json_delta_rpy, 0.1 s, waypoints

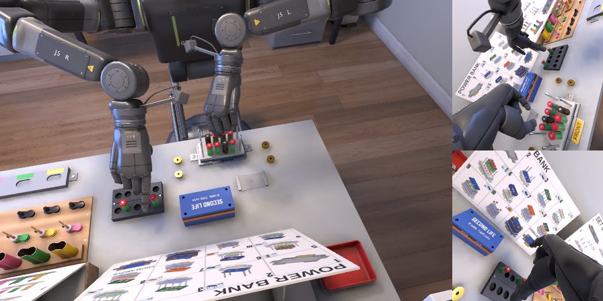R 566 -189 127, 4 -17 -98, 100 0 4, 72, tips 15 -12 123, 15 106 124, 6 43 76, -10 40 66, -22 39 60. L 451 8 128, 13 12 -98, -83 55 -5, 11, tips 15 -28 124, 15 -65 125, 7 -43 74, -10 -40 66, -21 -39 59. Base. Camera 899 -52 669, -57 8 -82, 19 98 -3

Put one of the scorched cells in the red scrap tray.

{"right": {"position": {"x": 0.6, "y": -0.6, "z": 0.3}, "rotation": {"roll": -0.2, "pitch": 0.2, "yaw": 0.5}, "grip": 0.66, "thumb": {"thumb_x": 0.0, "thumb_y": 8.0, "thumb_z": 2.0}, "index": {"index_x": -1.0, "index_y": -9.0, "index_z": 2.0}, "middle": {"middle_x": -0.1, "middle_y": -0.3, "middle_z": -0.6}, "ring": {"ring_x": 0.0, "ring_y": 0.0, "ring_z": 0.1}, "little": {"little_x": 0.4, "little_y": 0.4, "little_z": -1.0}}, "left": {"position": {"x": 0.1, "y": 0.0, "z": -4.0}, "rotation": {"roll": 0.1, "pitch": 0.0, "yaw": 0.0}, "thumb": {"thumb_x": 0.1, "thumb_y": 0.2, "thumb_z": 0.0}, "index": {"index_x": -0.2, "index_y": -0.3, "index_z": 0.0}, "middle": {"middle_x": -0.2, "middle_y": 0.0, "middle_z": -0.4}, "ring": {"ring_x": 0.1, "ring_y": -0.5, "ring_z": -0.8}, "little": {"little_x": 0.2, "little_y": 0.0, "little_z": 0.1}}, "base": {"forward": 0.0, "left": -0.4, "turn_left": 0.0}}
